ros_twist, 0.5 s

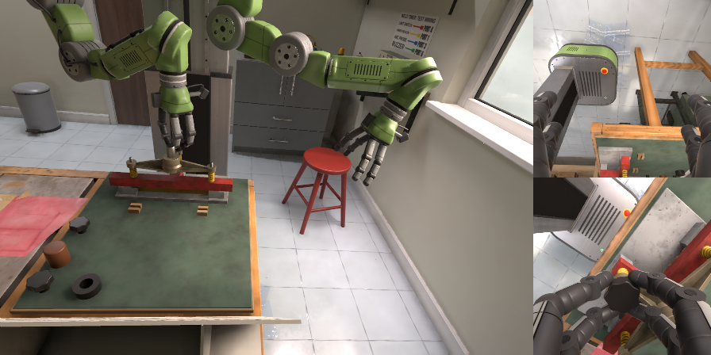R 199 7 133, 0 0 -100, 79 61 0, 13, tips 18 -16 146, 18 14 146, -18 12 145, -18 -10 145. L 246 475 131, 2 -38 -93, 100 3 0, 126, tips 18 74 147, 18 -74 147, -18 -74 147, -18 74 147. Base. Camera 872 153 487, -82 13 -55, 7 99 12

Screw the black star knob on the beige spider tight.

right_twist: {linear: {x: -0.001, y: 0.001, z: 0.001}, angular: {x: 0.00, y: 0.00, z: -0.01}}
right_gripper: {position: 0.018}
right_thumb: {thumb_x: 0.001, thumb_y: -0.033, thumb_z: 0.013}
right_index: {index_x: -0.002, index_y: 0.042, index_z: 0.016}
right_middle: {middle_x: -0.002, middle_y: 0.033, middle_z: 0.013}
right_ring: {ring_x: -0.002, ring_y: -0.025, ring_z: 0.010}
left_twist: {linear: {x: 0.000, y: 0.000, z: 0.000}, angular: {x: 0.00, y: 0.00, z: 0.00}}
left_gripper: {position: 0.126}
left_thumb: {thumb_x: 0.000, thumb_y: 0.000, thumb_z: 0.000}
left_index: {index_x: 0.000, index_y: 0.000, index_z: 0.000}
left_middle: {middle_x: 0.000, middle_y: 0.000, middle_z: 0.000}
left_ring: {ring_x: 0.000, ring_y: 0.000, ring_z: 0.000}
cmd_vel: {linear: {x: 0.000, y: 0.000}, angular: {z: 0.000}}
